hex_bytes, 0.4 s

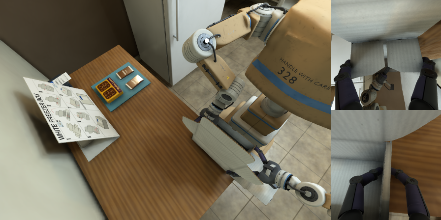R 101 731 233, -47 76 -46, -70 0 71, 10, tips 0 -15 145, 0 12 146. L 274 702 109, -55 62 56, -74 -5 -67, 126, tips 0 87 139, 0 -85 141. Base. Camera 1574, -7 89 45, 100 8 0

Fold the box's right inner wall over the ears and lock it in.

800800800800800800FFF8008008008008008008038007FD800800800000800800800800800800800800800
